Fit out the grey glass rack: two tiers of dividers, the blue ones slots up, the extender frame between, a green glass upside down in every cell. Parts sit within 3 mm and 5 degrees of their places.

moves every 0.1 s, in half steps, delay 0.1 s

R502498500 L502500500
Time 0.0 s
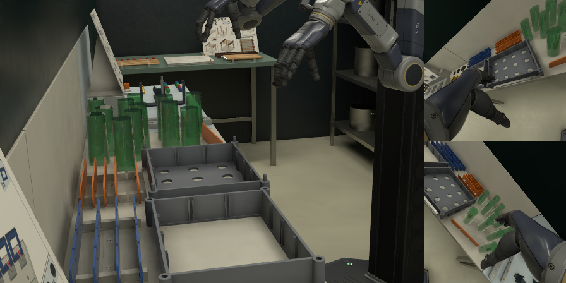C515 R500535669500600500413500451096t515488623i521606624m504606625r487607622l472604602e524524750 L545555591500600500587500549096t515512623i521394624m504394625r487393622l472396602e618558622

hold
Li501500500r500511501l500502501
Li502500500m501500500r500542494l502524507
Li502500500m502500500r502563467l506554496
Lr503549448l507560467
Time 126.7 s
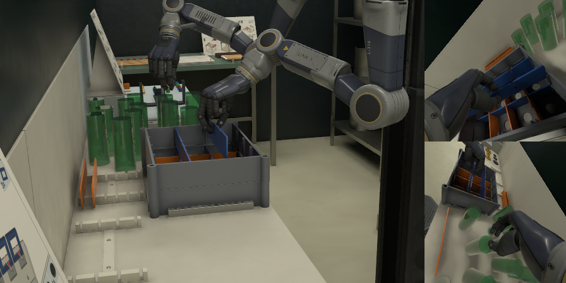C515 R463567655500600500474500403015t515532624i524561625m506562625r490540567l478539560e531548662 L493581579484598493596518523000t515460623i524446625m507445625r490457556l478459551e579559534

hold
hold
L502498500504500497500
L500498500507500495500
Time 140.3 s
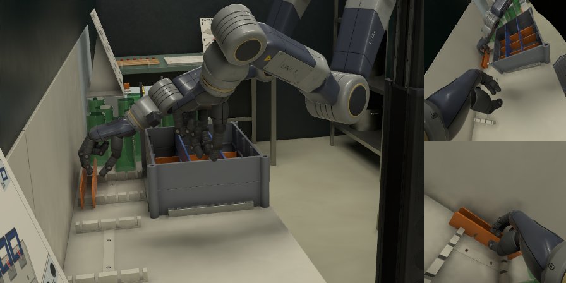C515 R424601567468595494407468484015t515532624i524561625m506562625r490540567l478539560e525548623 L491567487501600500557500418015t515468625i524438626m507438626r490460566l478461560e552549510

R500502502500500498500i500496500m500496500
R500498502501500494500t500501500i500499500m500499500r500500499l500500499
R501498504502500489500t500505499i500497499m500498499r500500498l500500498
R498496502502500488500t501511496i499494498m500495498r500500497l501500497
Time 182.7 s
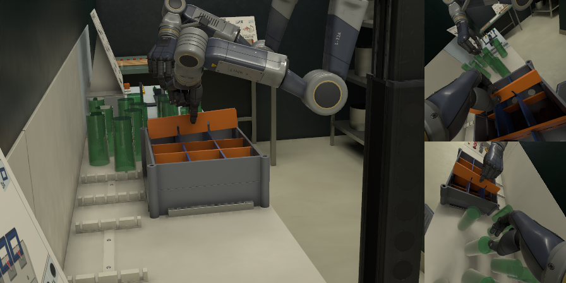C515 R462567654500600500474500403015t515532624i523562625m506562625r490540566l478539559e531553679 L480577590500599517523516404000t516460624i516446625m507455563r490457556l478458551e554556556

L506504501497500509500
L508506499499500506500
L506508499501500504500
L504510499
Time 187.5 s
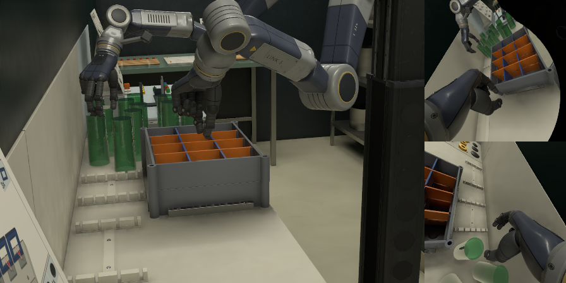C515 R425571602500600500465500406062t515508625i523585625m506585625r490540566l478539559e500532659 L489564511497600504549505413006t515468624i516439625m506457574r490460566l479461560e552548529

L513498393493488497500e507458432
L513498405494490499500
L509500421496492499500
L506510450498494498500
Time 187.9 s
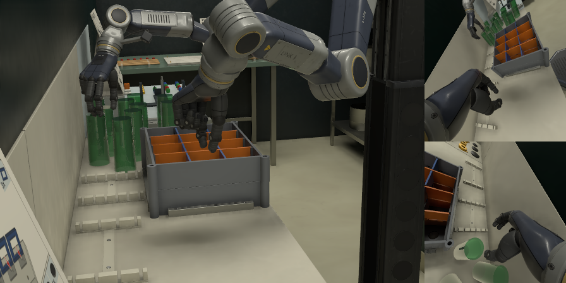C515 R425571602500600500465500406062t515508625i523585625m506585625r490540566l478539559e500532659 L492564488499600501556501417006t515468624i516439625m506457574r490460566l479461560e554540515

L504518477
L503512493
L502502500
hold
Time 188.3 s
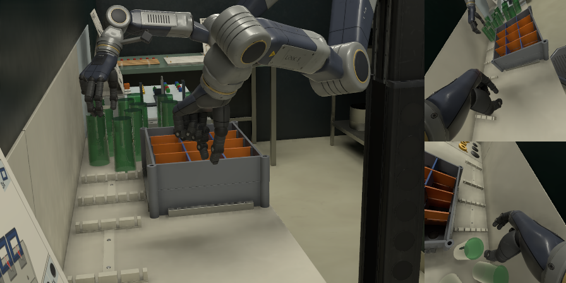C515 R425571602500600500465500406062t515508625i523585625m506585625r490540566l478539559e500532659 L492567482500600500557500418006t515468624i516439625m506457574r490460566l479461560e553537511

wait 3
R501500506 L501498506
hold
R503498506 L501496506
hold
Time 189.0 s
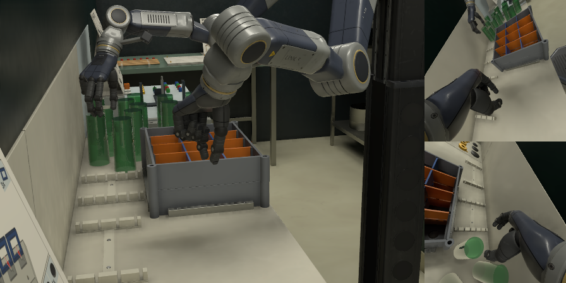C515 R425572602500600500465500406062t515508625i523585625m506585625r490540566l478539559e500532659 L492567483500600500557500418006t515468624i516439625m506457574r490460566l479461560e553537512

hold
B499499500
B491497500
B479493500
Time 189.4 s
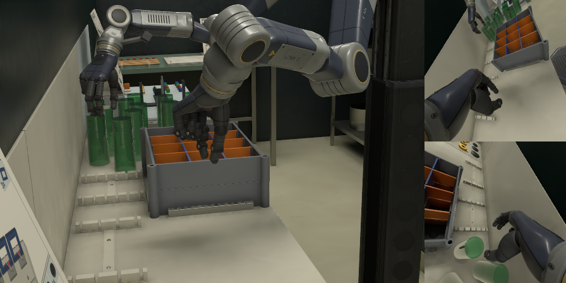C515 R425572602500600500465500406062t515508625i523585625m506585625r490540566l478539559e501532659 L492567483500600500557500418006t515468624i516439625m506457574r490460566l479461560e553537512

B471491500
B473491500
B484495500
hold
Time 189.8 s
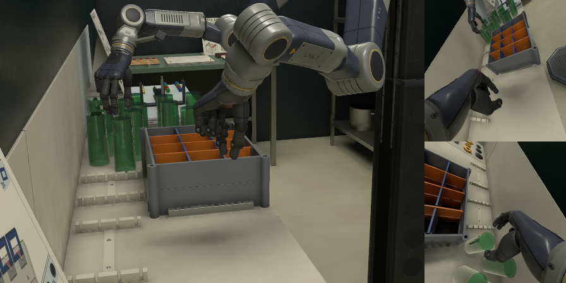C515 R436571608500600500465500406062t515508625i523585625m506585625r490540566l478539559e511533665 L502566489500600500557500418006t515468624i516439625m506457574r490460566l479461560e563538517

hold
hold
hold
hold
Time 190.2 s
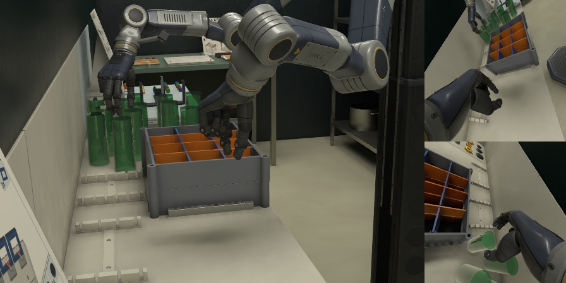C515 R435572607501600500465501406062t515508625i523585625m506585625r490540566l478539559e511532665 L501568488500600500557500418006t515468624i516439625m506457574r490460566l479461560e564537517

hold
hold
hold
R496502499
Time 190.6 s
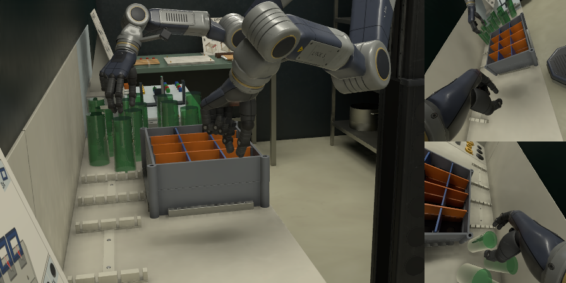C515 R437571608500600500465500406062t515508625i523585625m506585625r490540566l478539559e511532665 L503566489500600500557500418006t515468624i516439625m506457574r490460566l479461560e564537517

hold
R498510502
R492522501
R490534502
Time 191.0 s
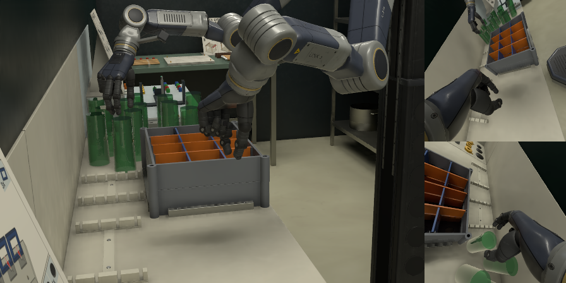C515 R435573608500600500465500406062t515508625i523585625m506585625r490540566l478539559e511532665 L502567488500600500557500418006t515468624i516439625m506457574r490460566l479461560e564537517

R494540501t500503500i500497500m500497500
R500538500t500505500i500495500m500495500
R502530502t500505500
R503518504i500498500m500498500
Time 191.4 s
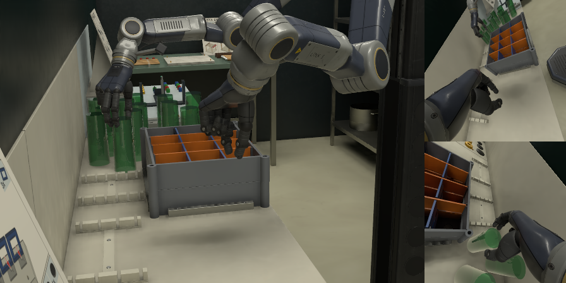C515 R433581607500600500465500406057t515510625i523582625m506582625r490540566l478539559e510531663 L502567489500600500557500418006t515468624i516439625m506457574r490460566l479461560e564537517

Rt500501500m500499500
Rt500504500i500497500m500497500
Rt500501500i500498500m500498500
Rt500504500i500495500m500495500
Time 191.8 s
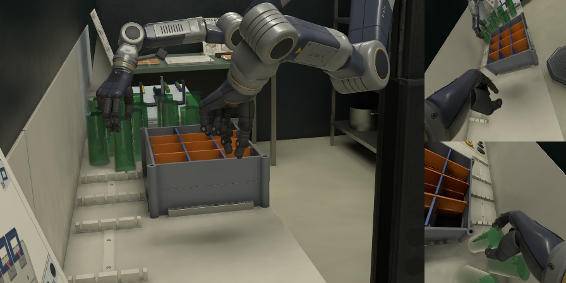C515 R433583608500600500466500406051t515514625i523580625m506579625r490540566l478539559e511531662 L502567489500600500557500418006t515468624i516439625m506457574r490460566l479461560e564537517

Rt500499500i500495500m500495500
Ri500495500m500495500
Rt500499500i500495500m500495500
Rt500507499i500499500m500498499
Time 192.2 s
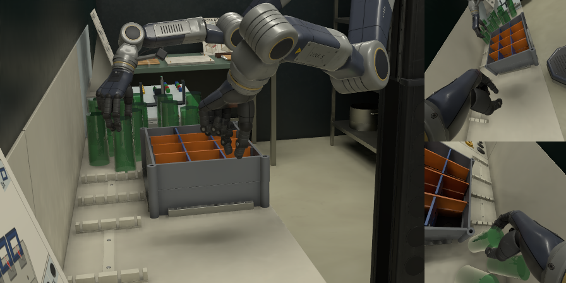C515 R433583608500600500465500406045t515514625i523574625m506574625r490540566l478539559e511531662 L502567489500600500557500418006t515468624i516439625m506457574r490460566l479461560e564537517

Rt501516497i500497499m500496498r500500497l501501498
Rt502523495i499493498m500493497
Rt501520496i499491498m500491497r500500497l501501497
Rt501519497i499488498m500489497r500500497
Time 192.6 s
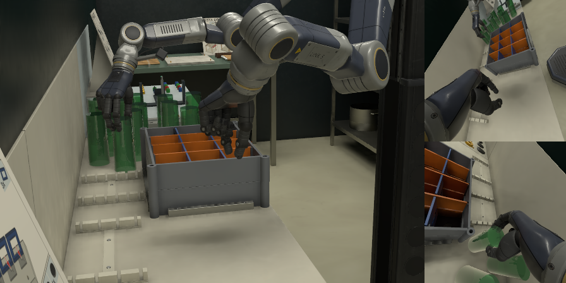C515 R433583608500600500465500406042t515518624i524574625m506574625r490540564l479539558e511531663 L502567489500600500557500418006t515468624i516439625m506457574r490460566l479461560e564537517

Rl500500498
Rr500500497l500500498
hold
Rt502521496i499490498r500501497l500501498
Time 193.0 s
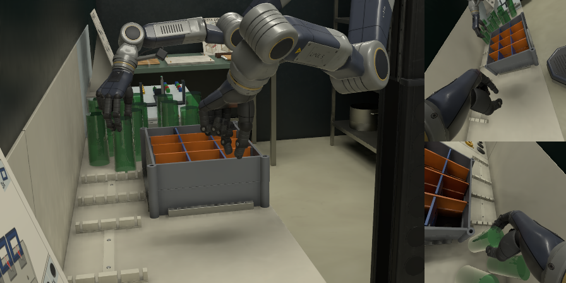C515 R433583608500600500465500406041t515517624i524573625m506573625r490540560l479540555e511531663 L502567489500600500557500418006t515468624i516439625m506457574r490460566l479461560e564537517

R502478502
R502454502r500501498l500501498
R502426502
R503408504
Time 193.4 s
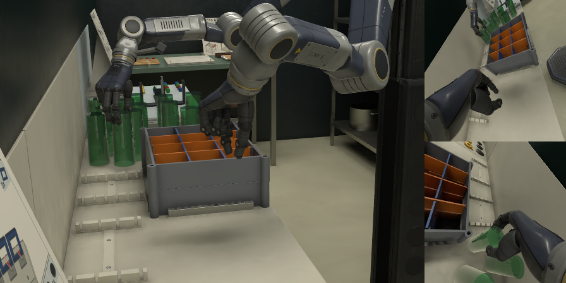C515 R433577608500600500465500406041t515517624i524573625m506573625r490541558l478541552e511531663 L502567489500600500557500418006t515468624i516439625m506457574r490460566l479461560e564537517

R504400499m500491498r500501499l500501499
R507400495
R515414479
R526434459r500501499
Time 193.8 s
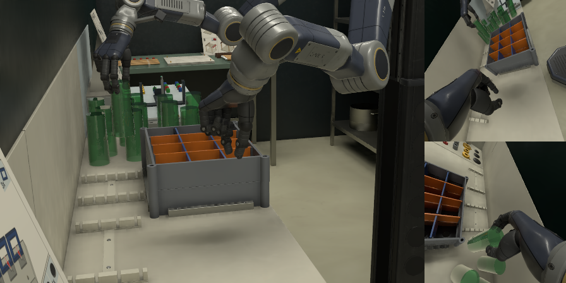C515 R434556606500600500465500406041t515517624i524573625m506573625r490542557l478542551e508527664 L502567489500600500557500418006t515468624i516439625m506457574r490460566l479461560e564537517

R540460435
R549480417
R554494410
R556498408
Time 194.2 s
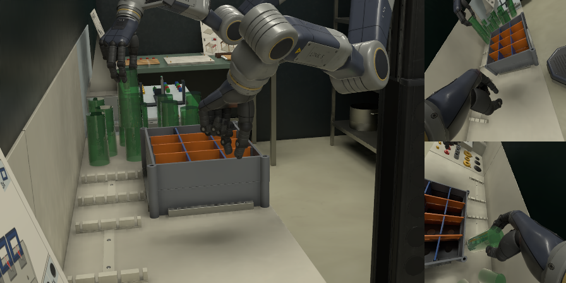C515 R443549591500600500465500406041t515517624i524573625m506573625r490543556l478542551e507526658 L502567489500600500557500418006t515468624i516439625m506457574r490460566l479461560e564537517

R556498408e508496460
R556498410
R554496410
R554496408
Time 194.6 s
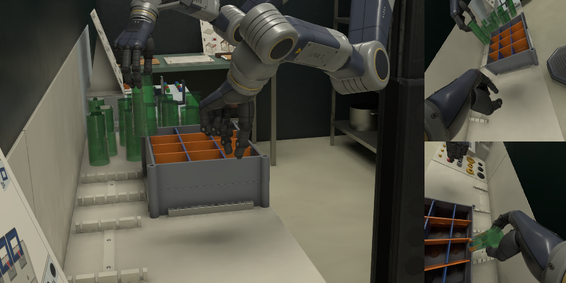C515 R454550570500600501465501406041t515517624i524573625m506573625r490543556l478542551e510526649 L502567489500600500557500418006t515468624i516439625m506457574r490460566l479461560e564537517

R556496408
R554498410
R549498419
R542498432
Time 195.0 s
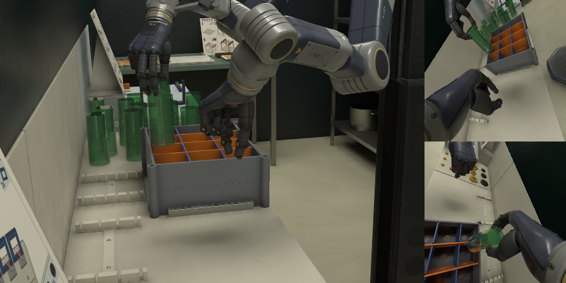C515 R465550549500600501465501406041t515517624i524573625m506573625r490543556l478542551e513523637 L502567489500600500557500418006t515468624i516439625m506457574r490460566l479461560e564537517

R529506455
R517516479498500500500
R507514495
hold
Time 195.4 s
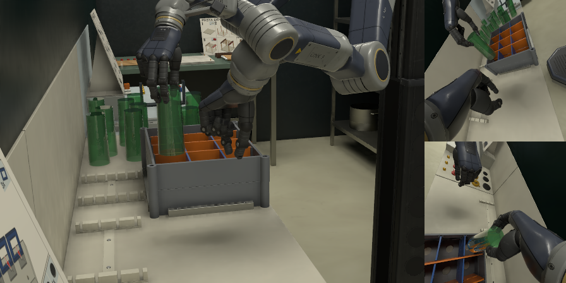C515 R470552540500600500465500406041t515517624i524573625m506573625r490543556l478542551e515520631 L502567489500600500557500418006t515468624i516439625m506457574r490460566l479461560e564537517

R503496504t503521496i498490498
hold
hold
hold
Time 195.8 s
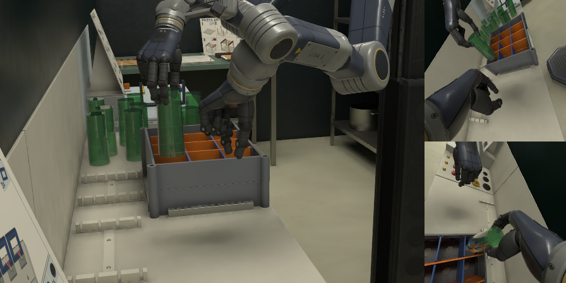C515 R470553540500600500466500406041t516517624i523573625m506573625r490543556l478542551e515521631 L502567489500600500557500418006t515468624i516439625m506457574r490460566l479461560e564537517

R501510506
R499524506498500502500
R501540508
R503548508
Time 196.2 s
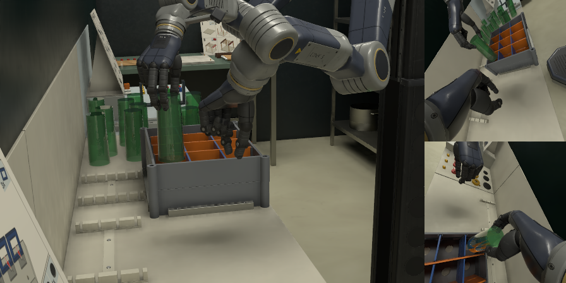C515 R470556541499600499466499406041t516517624i523573625m506573625r490543556l478542551e516522631 L502567489500600500557500418006t515468624i516439625m506457574r490460566l479461560e564537517

R505556507
R505556505
R503560504
R500560500
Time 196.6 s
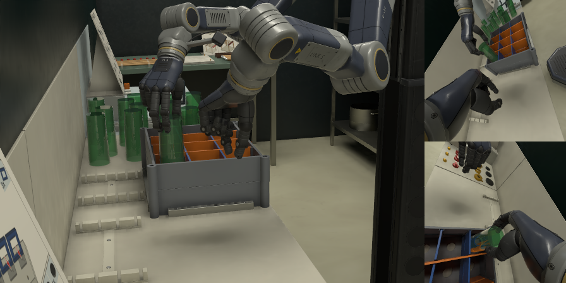C515 R470569541499600499466499406041t516517624i523573625m506573625r490543556l478542551e518526633 L502567489500600500557500418006t515468624i516439625m506457574r490460566l479461560e564537517

R502552500
R502536500
R500524502
R500514502t500516498i499492499m500493498
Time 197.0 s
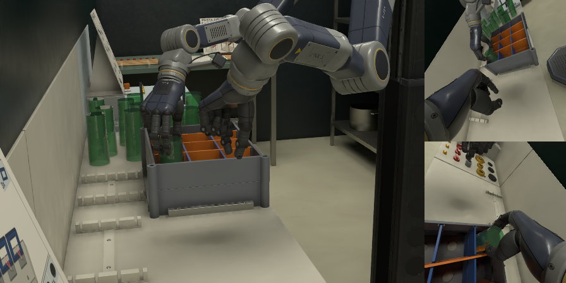C515 R470580541499600500466499406041t516517624i523573625m506573625r490543556l478542551e520528631 L502567489500600500557500418006t515468624i516439625m506457574r490460566l479461560e564537517

R503506504t500505499i500497499m500498499
Rt500499500i500501500m500501500
Rt500498500i500502500m500502500
Rt500497500i500503500m500503500
Rt500496500i500504500m500504500
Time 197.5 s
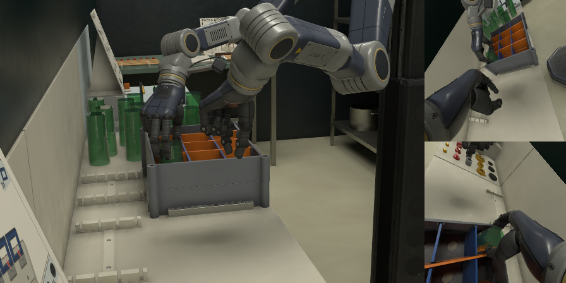C515 R470582541499600499466499406045t516515624i524575625m506575625r490543556l478542551e521528631 L502567489500600500557500418006t515468624i516439625m506457574r490460566l479461560e564537517

Rt500494500i500508500m500510500r500500503l501498503
Rt500496500r500499504l500499503
Rt499498500m500505500r500498507l500499504
Rr500499504
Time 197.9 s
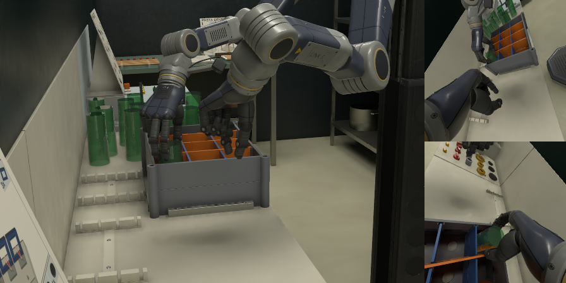C515 R470582541499600499466499406059t516510624i524583625m506584625r490542559l478541553e521528631 L502567489500600500557500418006t515468624i516439625m506457574r490460566l479461560e564537517

Rr500501503
Rr500500502l500500502
Rm500499500
hold
Rr500499502l501499503
R502494502
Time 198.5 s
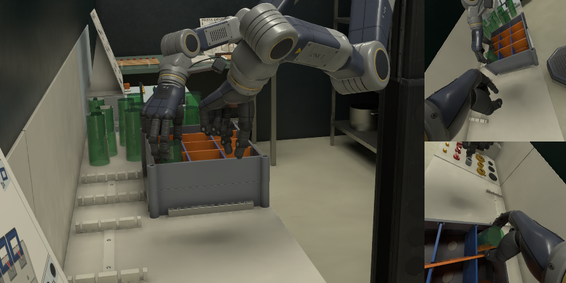C515 R470582541499600499466499406060t515509624i524584625m506584625r490541564l478540558e521528631 L502567489500600500557500418006t515468624i516439625m506457574r490460566l479461560e564537517

R502476502
R503456506
R503448518
R505452532t500499500i500501500m500501500e486506527
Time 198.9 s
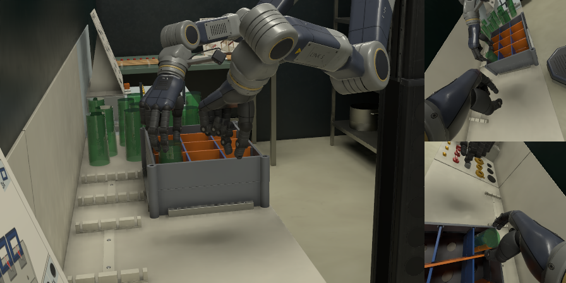C515 R470576541499600499466499406060t515509624i524584625m506584625r490540566l479539560e520528632 L502567489500600500557500418006t515468624i516439625m506457574r490460566l479461560e564537517

R505470558
R507488582i500501500 L503498504
R508498600
R510498608
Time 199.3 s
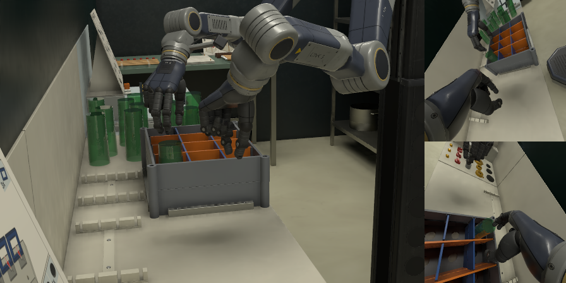C515 R471570554499600499465498406061t515508624i524585625m506585625r490540566l479539560e519534642 L502567489500600500557500418006t515468624i516439625m506457574r490460566l479461560e564537517

R508500612
R508500612
R508500610
R508502610502500498500
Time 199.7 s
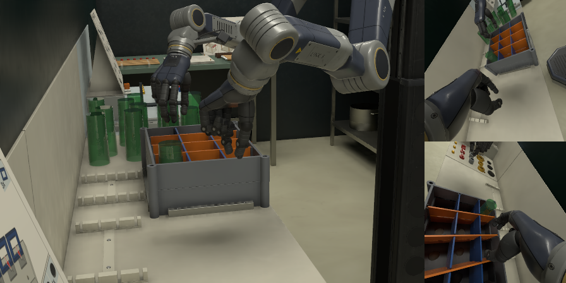C515 R473570578499600499465498406062t515508624i524585625m506585625r490540566l479539560e526545658 L503567489500600500557500418006t515468624i516439625m506457574r490460566l479461560e564537517

R508502612
R508500612
R510500612
R508500612
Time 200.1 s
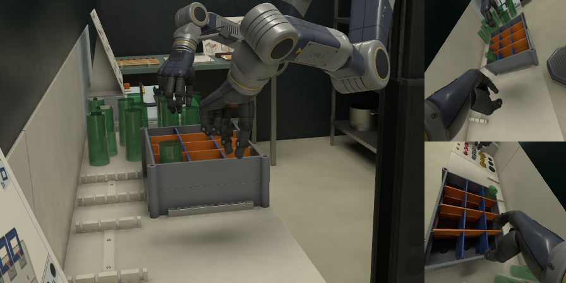C515 R474570601499600499465499406062t515508624i524585625m506585625r490540566l479539560e536551668 L502567489500600500557500418006t515468624i516439625m506457574r490460566l479461560e564537517

R508500610
R508502608502498498500
R508502598
R505504582
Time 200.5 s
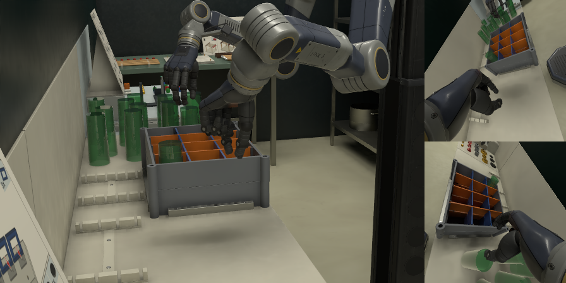C515 R476570624500600499466499406062t515508624i524585625m506585625r490540566l479539560e545555674 L503567489500600500557500418006t515468624i516439625m506457574r490460566l479461560e564537517

R503512554502500500500
R503520528
R502514512
hold
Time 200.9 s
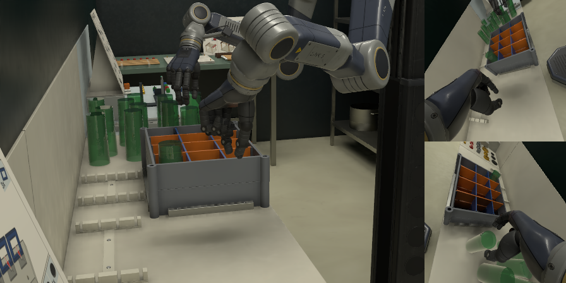C515 R477573634500600500466500406062t515508624i524585625m506585625r490540566l479539560e549556676 L502567489500600500557500418006t515468624i516439625m506457574r490460566l479461560e564537517

R502500502
R502500502
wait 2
R500520502
R500540500t500504500i500496500m500496500
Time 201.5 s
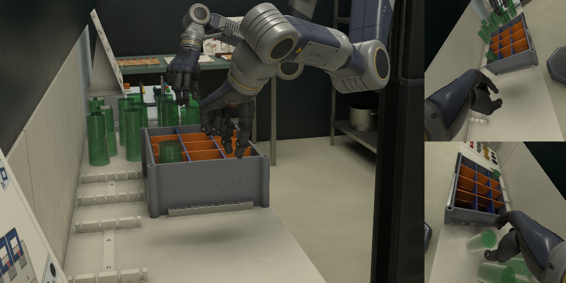C515 R477574634500600500466500406062t515508624i524585625m506585625r490540566l479539560e549556676 L503567489500600500557500418006t515468624i516439625m506457574r490460566l479461560e564537517

R502544500t500505500i500495500m500495500
R502536502t500501500i500499500m500499500
R502522502t500506500i500498500m500497500r500500499l500500499
Rt500502500m500499500r499500500
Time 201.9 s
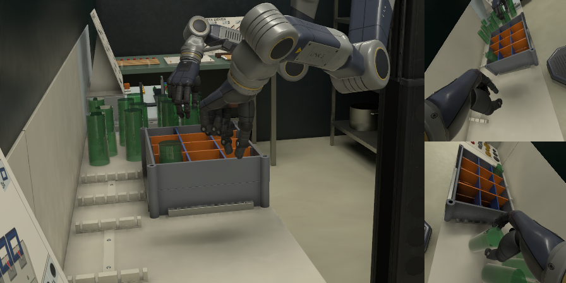C515 R477583634500600500466500406055t515512624i524582625m506582625r490540566l479539560e552557675 L502567489500600500557500418006t515468624i516439625m506457574r490460566l479461560e564537517

R500500502t500506500i500496500m500496500r500500499
Rt500502500m500496500r500500501
Rt500504500i500495500m500495500
Rt500504500i500495500m500499500
Rt500499500i500495500
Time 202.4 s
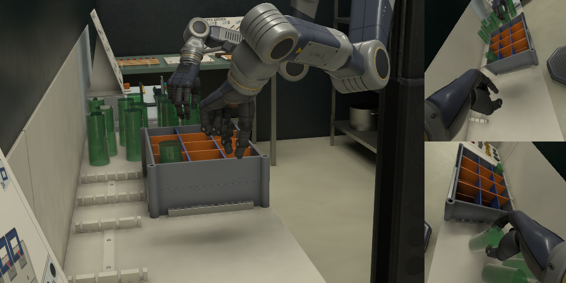C515 R477583634500600500466500406046t515516625i524577625m506578626r490540566l479539559e553557675 L502567489500600500557500418006t515468624i516439625m506457574r490460566l479461560e564537517

Rt500503500i500498500m500497499r500500499
Rt501511498i499495499m500493498r500500498l500500499
Rt501520496i499492498m500490497r500500497l501500497
Rt501521495i499491498r500500497
